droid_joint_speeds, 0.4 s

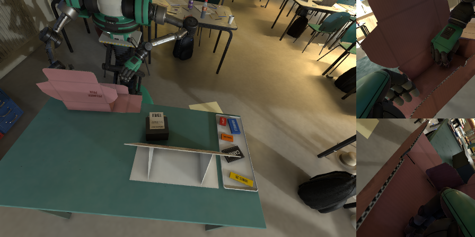R joints 57 28 -54 77 80 -62 -68, 572 -51 799, 27 3 -96, -6 100 2, 0, tips 14 40 124, 21 48 125, 4 50 125, -12 51 122, -28 53 109. L joints 36 84 -48 139 44 -33 59, 409 145 898, 9 -39 -92, -94 28 -21, 59, tips 15 -10 125, 22 -84 125, 4 -84 125, -12 -85 121, -27 -86 110. Torso joints 231. Base. Camera 1220 448 1557, -62 6 -78, -7 99 13

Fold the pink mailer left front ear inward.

[0.00, 0.00, 0.00, 0.00, 0.00, 0.00, 0.00, 1.00, 0.000, -0.003, 0.000, 0.000, 0.000, 0.000, 0.000, 0.000, 0.000, 0.000, 0.000, 0.000, 0.000, 0.000, 0.000, -0.32, 0.11, -0.18, 0.03, -0.80, 0.11, 0.81, 0.37, 0.000, 0.000, 0.000, 0.000, 0.000, 0.000, 0.000, 0.000, 0.000, 0.000, 0.000, 0.000, 0.000, 0.000, 0.000, 0.000, 0.000, 0.000, 0.000]
